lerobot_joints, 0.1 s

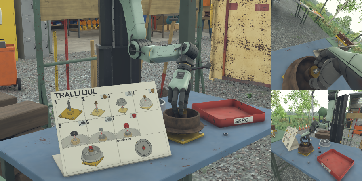R joints -23 9 92 -33 -85 63, 591 102 126, 0 0 -100, 74 -68 0, 55, tips 19 19 149, 31 93 150, 8 93 150, -13 49 80. Torso joints 827. Base. Camera 2029 -529 614, -93 27 -25, 28 96 0
{"j1.pos": -22.6, "j2.pos": 9.0, "j3.pos": 92.4, "j4.pos": -33.1, "j5.pos": -85.0, "j6.pos": 63.3, "grip.pos": 48, "thumb_x.pos": 19.3, "thumb_y.pos": 19.1, "thumb_z.pos": 148.8, "index_x.pos": 30.7, "index_y.pos": 93.1, "index_z.pos": 150.2, "middle_x.pos": 7.7, "middle_y.pos": 93.5, "middle_z.pos": 150.2, "ring_x.pos": -13.4, "ring_y.pos": 48.6, "ring_z.pos": 79.7, "t1.pos": 827.4, "forward.pos": 0.0, "left.pos": 0.0, "turn_left.pos": 0.0}

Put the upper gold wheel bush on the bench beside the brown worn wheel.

{"j1.pos": -22.7, "j2.pos": 8.8, "j3.pos": 92.1, "j4.pos": -33.2, "j5.pos": -84.5, "j6.pos": 63.7, "grip.pos": 49, "thumb_x.pos": 19.4, "thumb_y.pos": 18.3, "thumb_z.pos": 148.9, "index_x.pos": 30.8, "index_y.pos": 93.5, "index_z.pos": 150.3, "middle_x.pos": 7.7, "middle_y.pos": 93.8, "middle_z.pos": 150.3, "ring_x.pos": -13.4, "ring_y.pos": 48.6, "ring_z.pos": 80.2, "t1.pos": 827.4, "forward.pos": 0.0, "left.pos": 0.0, "turn_left.pos": 0.0}
